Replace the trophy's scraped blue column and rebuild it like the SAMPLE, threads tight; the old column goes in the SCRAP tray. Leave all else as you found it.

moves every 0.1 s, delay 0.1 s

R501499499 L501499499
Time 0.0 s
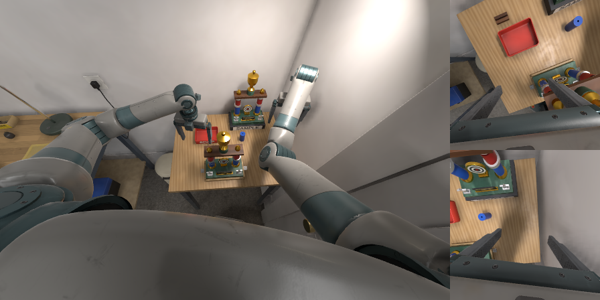C560 R576656381500600500599500483128e545617307 L464660357500600500599500483128e387601322

L501491499
L501480499
L501462499e500482511
R501499498 L501447499e497463519
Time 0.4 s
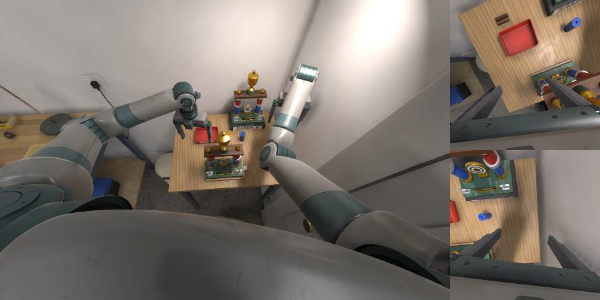C560 R576656381500600500599500483128e545617307 L464656357500600500599500483128e387600323

L500436499e495448524
L501431499e494439525
L500438498e496445520
L500450498e498456514
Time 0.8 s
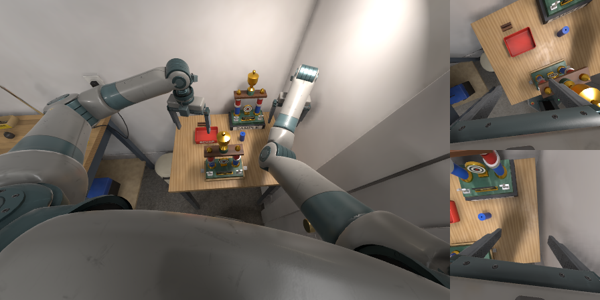C560 R576656381500600500599500483128e545617307 L464635357500600501599500483128e385585329

L501467498e500471509
hold
L501493499
hold
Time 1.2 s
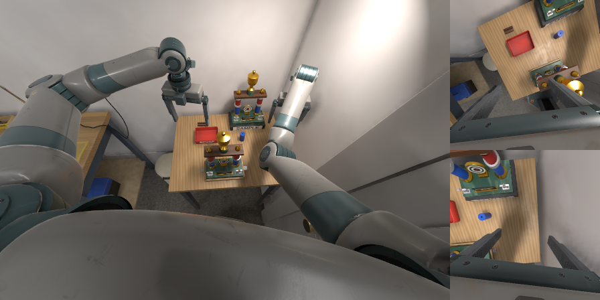C560 R576656381500600500599500483128e545617307 L464625357500600500599500483128e384573333

hold
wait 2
L501498497
L502498497
hold
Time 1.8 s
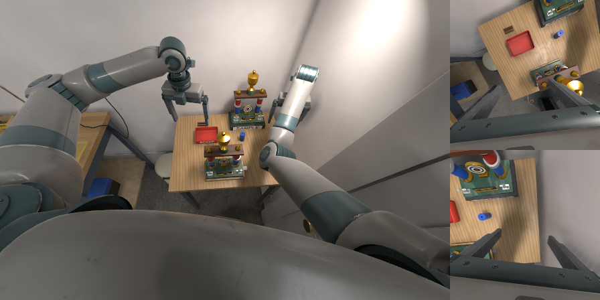C560 R576656381500600500599500483128e545617307 L464625356500600500599500483128e384573333

hold
hold
hold
B497505495
B492513486
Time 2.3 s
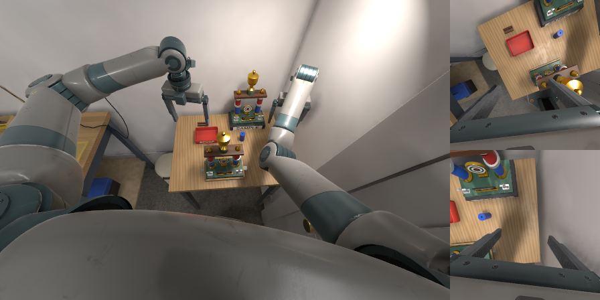C560 R576656381500600500599500483128e545617307 L464624356500600500599500483128e384573333

B486524475
B481533466
B477542457
B474549450
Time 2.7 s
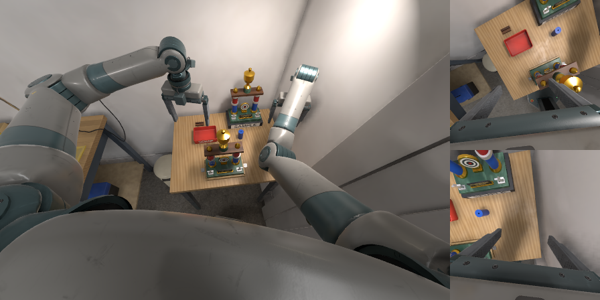C560 R575656380500600500599500483128e543617306 L464624356500600500599500483128e383573332

B471555444
B469559439
B468561437
B468562436
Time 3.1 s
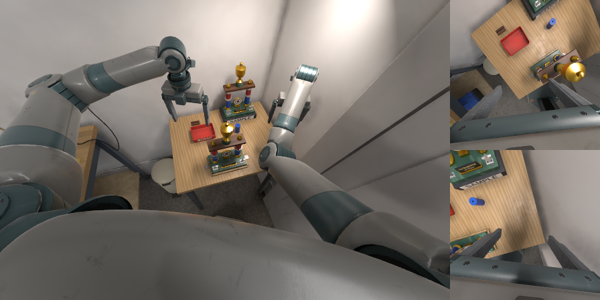C560 R576656381500600500599500483128e544617307 L464624356500600500599500483128e384573333

B468560438
B470557440
B472553446
B475547452
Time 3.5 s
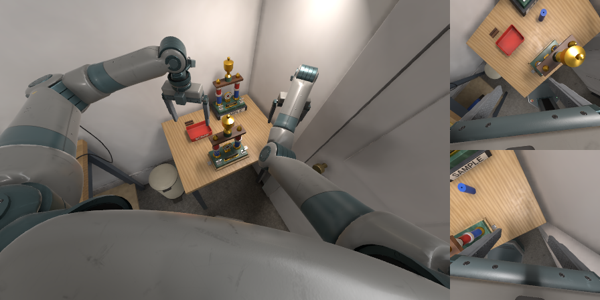C560 R576655381500600500599500483128e544617306 L465624357500600500599500483128e384573335

B479539459
B483530468
B488520478
B494510489
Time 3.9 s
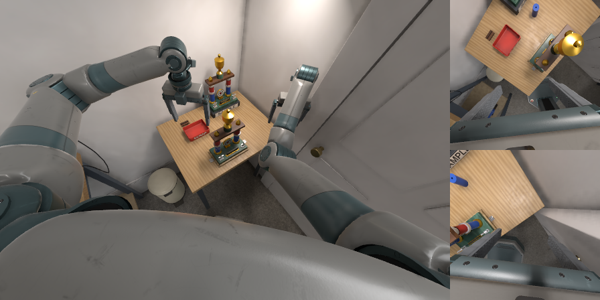C560 R577655381500600500599500483128e546617307 L465625357500600500599500483128e386573334

hold
hold
hold
hold
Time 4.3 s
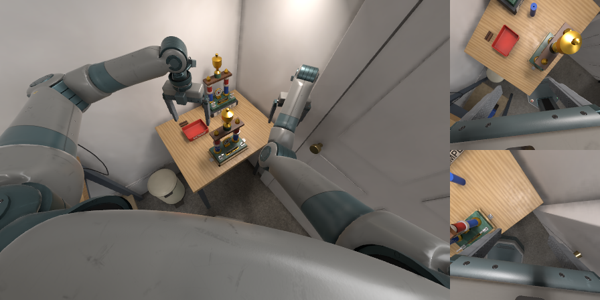C560 R576656381500600500599500483128e545617307 L465625357500600500599500483128e385573333

hold
R496495502503495498500
R494493507506490495500e502506495
R489488514510483491500e503512490
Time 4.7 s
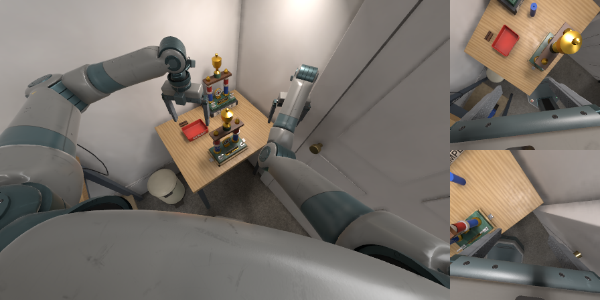C560 R575655381501600501599499486128e544618306 L464624356500600500599500483128e385573333

R487484518513478487500
R485481521516476485500
R486478523519476483500
R488476523521478482500e507522479
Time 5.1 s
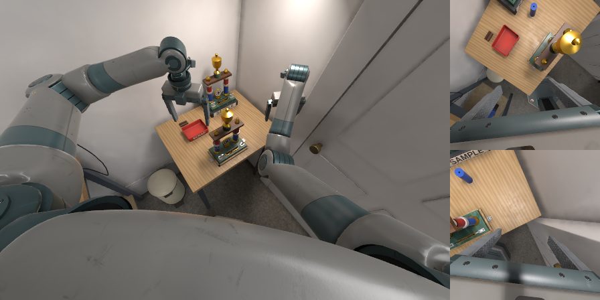C560 R571651387512598515599487506128e544622302 L464625356500600500599500483128e384573333

R490474522522479481500e515525477
R491472520523481481500e517525475 L502499499
R489469518524482482500
R486465514525483483500
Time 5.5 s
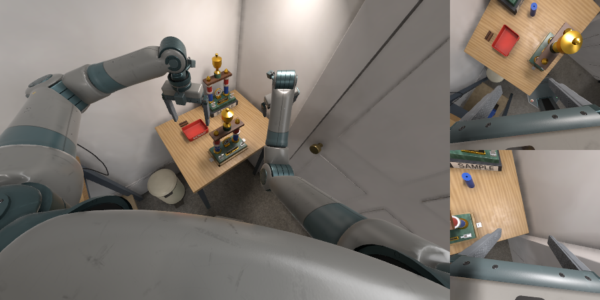C560 R568642395526586543589462524128e547631294 L465625356500600500599500483128e385573333

R483461510526484484500
R478458506527483485500
R473456503527483486500
R467454500527481487500
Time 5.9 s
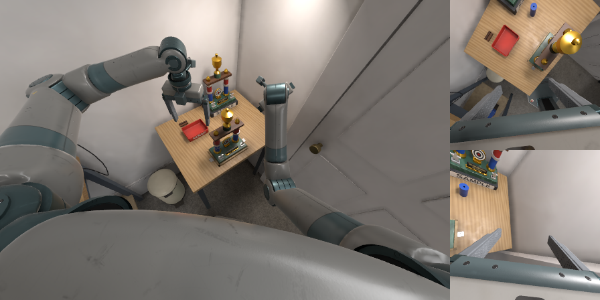C560 R562630399530564571574438525128e551639284 L465625356500600500599500483128e385573333

R461452498527480488500
R455452495526478490500
R451452493525476491500
R448454490524474493500
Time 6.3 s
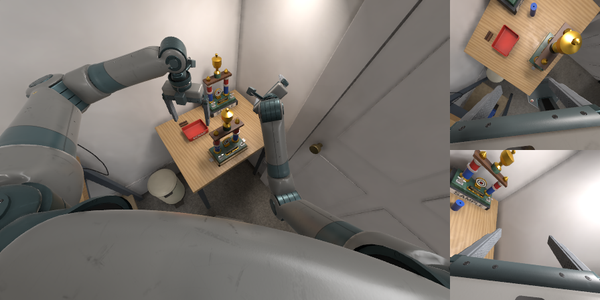C560 R549615400518534592559421518128e557645274 L465625357500600500599500483128e385573333

R447457487523473493500
R449461485521472495500
R452464484520471495500
R456467484517469496500
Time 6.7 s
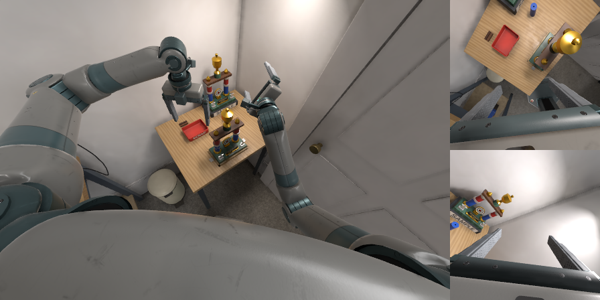C560 R529598395486505599546412511128e574646270 L465625357500600500599500483128e385573334

R459471485513467497500
R461476489507468497500
R462481494501469496500
R463486500495473494500e560433554
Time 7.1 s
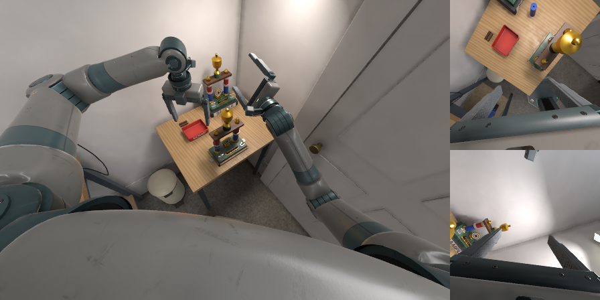C560 R515590391456493589539409512128e592639276 L464625357500600500599500483128e385573334

R465488506491476491500e550422560
R467491511487479487500e538413563
R470491513485482483500e528403564
R473492513483485479500
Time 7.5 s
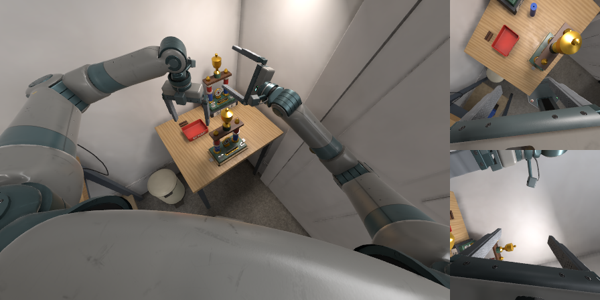C560 R502586392432504573525408529128e609616293 L464625357500600500599500483128e384573333

R477491511483487476500
R483493508482488473500
R489495503482489472500
R496498499482490471500
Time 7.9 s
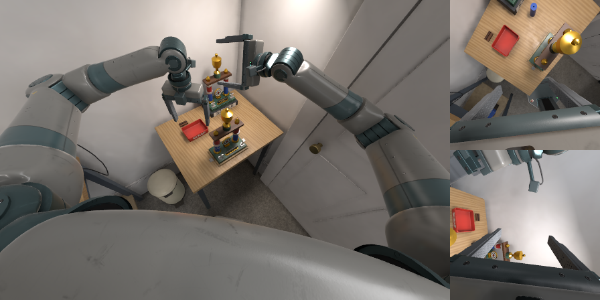C560 R492584397427540555491414550128e610575316 L464625356500600500599500483128e384573333

R502499495482491470500
R508499492481493470500
R514498490481494470500
R520496489481496470500
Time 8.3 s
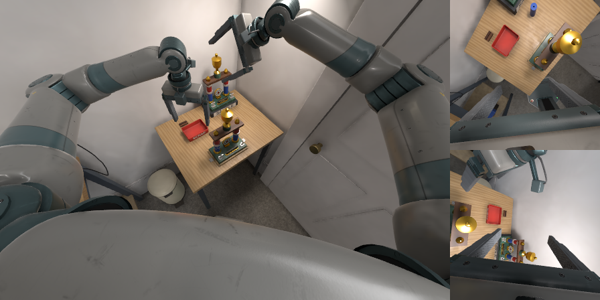C560 R493584396442573536459436564128e599552325 L464625356500600500599500483128e384573333

R524494488482498471500
R524492489485499475500
R521492490488500480500
R514494493493501488500
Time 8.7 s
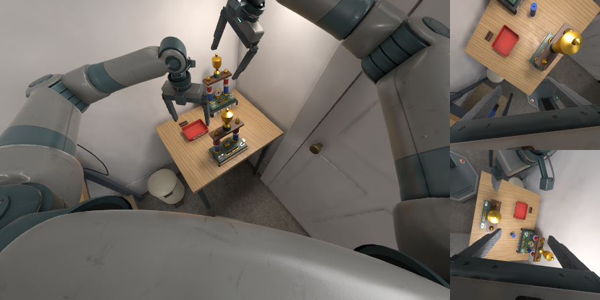C560 R500583393465592519442463572128e588540328 L464625356500600500599500483128e385573333

R508496496497501494500
hold
hold
hold
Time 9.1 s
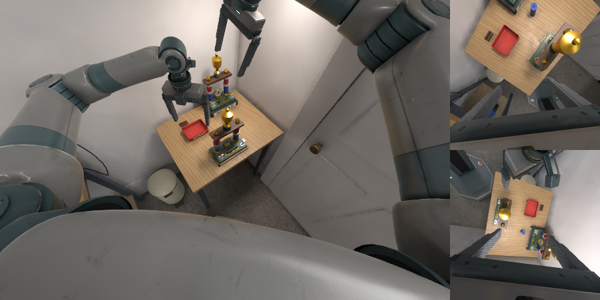C560 R503582392475596513439474575128e583535329 L465625356500600500599500483128e385573333

hold
hold
hold
R502498497
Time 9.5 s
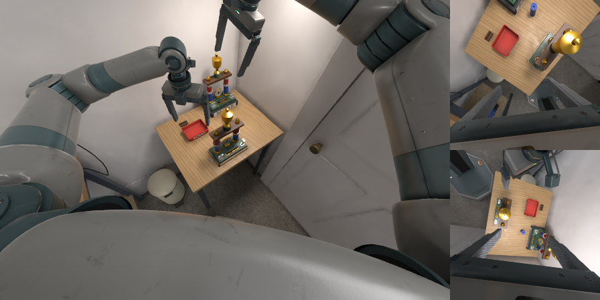C560 R503582392476596513439474575128e583535329 L464625356500600500599500483128e385573333

hold
hold
hold
hold
hold
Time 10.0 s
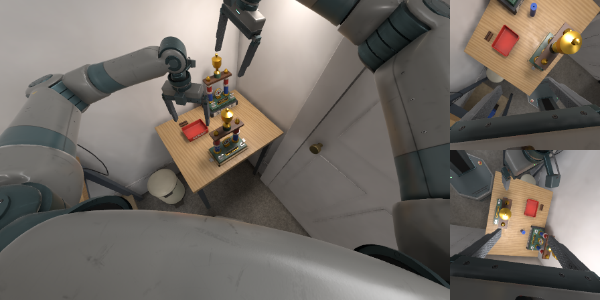C560 R503582392475596513439474575128e584535329 L464625356500600500599500483128e385573333

R501503498e497503500 L501503498e501505501
R501510498e497510500 L501510498e501512501
R501520498e497521501 L501520498e502522501
R501528498e498529501 L501527499e501528500
R501533498e498533501 L501532500e501532500
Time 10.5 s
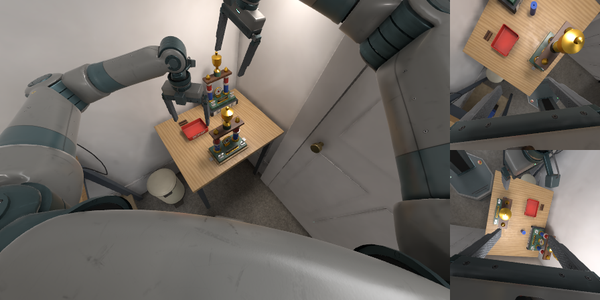C560 R503581392475596513439474575128e584536329 L464624356500600500599500483128e384574333

R501533499e498533501 L501533499e501532500
R501530498e497532501 L501530498e501531500
R501527498e497530501 L501528498e501529500
R501524498e497528501 L501525498e501527501
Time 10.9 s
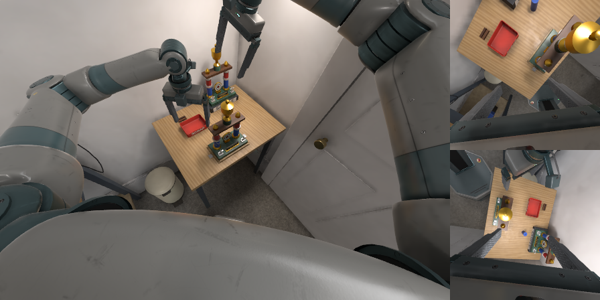C560 R503583391475596513439474575128e584537328 L465626356500600500599500483128e384575333

R502522498e497526501 L501523499e501526501
R502517499e496522500 L501517499e502523502
R501510498 L501509499
hold
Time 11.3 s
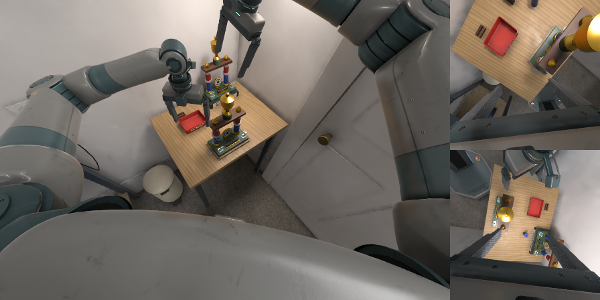C560 R503582392475596513439474575128e584535328 L465625356500600500599500483128e385573333

hold
R501499498
hold
hold
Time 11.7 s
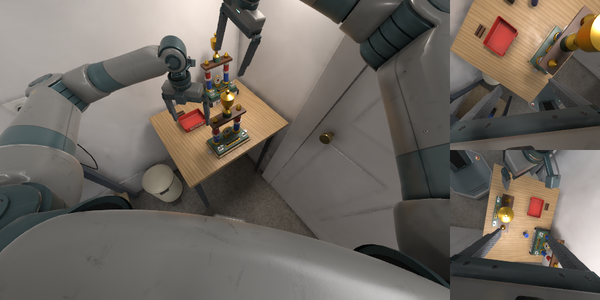C560 R503581392475596513439474575128e584534329 L465624356500600500599500483128e385573333

hold
R509503492489500490460 L510497502500509500460e509494507
R517506485480501482460 L521494504500519500460e518486514
R519516483481502482460 L534490509500530500460e532483522
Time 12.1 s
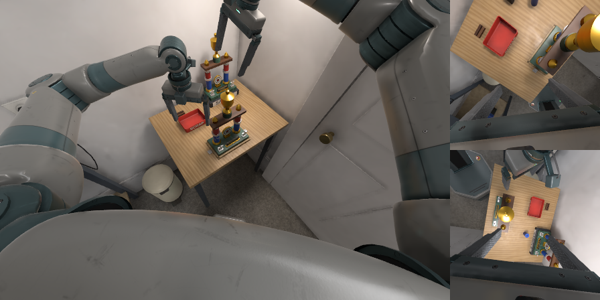C560 R504582391478597511438477575128e582534329 L465624357500600500598500481119e385572334

R519528486490502488500 L542488512500538500461e541485525
R519545488498503493500 L549487513500542500500
R521556489502503496500 L550487512501542500500
R519564489503503497460 L541494509501535500500
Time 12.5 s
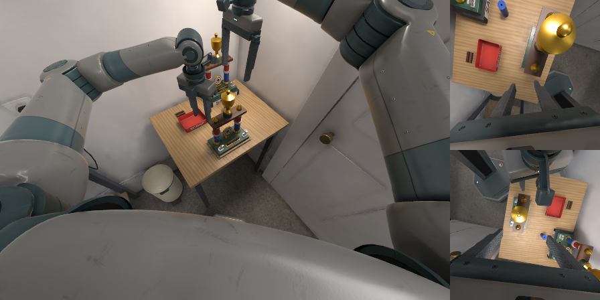C560 R510590387495600495438500579104e575535330 L478621360500600499583500444050e398567341

R516565490503503497462 L528502506501525500500
R512560491502503497500e513532499 L514507503501514500500
R509551493502502497500 L505507501
R506535495
